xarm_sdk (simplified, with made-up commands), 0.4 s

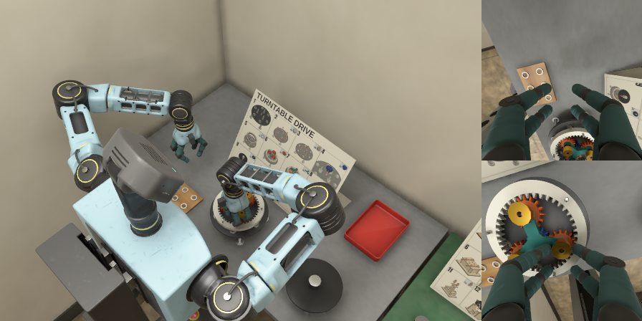R 342 37 109, 0 0 -100, -29 -96 0, 29, tips 19 -23 131, 19 23 131, -19 21 131, -19 -22 131. L 393 299 150, 0 0 -100, 97 -26 0, 29, tips 18 22 131, 19 -23 131, -19 -22 131, -19 22 131. Base. Camera -137 -506 1310, 42 45 -79, 69 -72 -4
right.set_servo_cartesian([341.9, 37.1, 109.0, 179.9, -0.3, -17.0])
right.set_gripper_position(222)
right.move_thumb(18.6, -22.6, 130.8)
right.move_index(18.6, 22.8, 130.9)
right.move_middle(-18.6, 21.5, 130.6)
right.move_ring(-18.6, -21.8, 130.8)
left.set_servo_cartesian([393.2, 299.0, 150.2, -179.8, 0.1, 75.0])
left.set_gripper_position(217)
left.move_thumb(18.4, 22.2, 130.8)
left.move_index(18.6, -22.5, 131.3)
left.move_middle(-18.6, -22.3, 130.9)
left.move_ring(-18.6, 22.4, 130.9)
base.move(0.0, 0.0, 0.0)

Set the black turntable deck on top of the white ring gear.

right.set_servo_cartesian([346.5, 19.8, 109.6, 179.9, -0.2, 42.6])
right.set_gripper_position(223)
right.move_thumb(18.6, -22.7, 130.8)
right.move_index(18.6, 22.9, 130.8)
right.move_middle(-18.6, 21.8, 130.6)
right.move_ring(-18.6, -21.7, 130.4)
left.set_servo_cartesian([393.2, 299.1, 150.1, -179.8, 0.1, 75.0])
left.move_thumb(18.3, 22.3, 130.8)
left.move_index(18.6, -22.6, 131.3)
left.move_middle(-18.6, -21.5, 130.7)
left.move_ring(-18.6, 21.7, 130.6)
base.move(0.0, 0.1, 0.0)
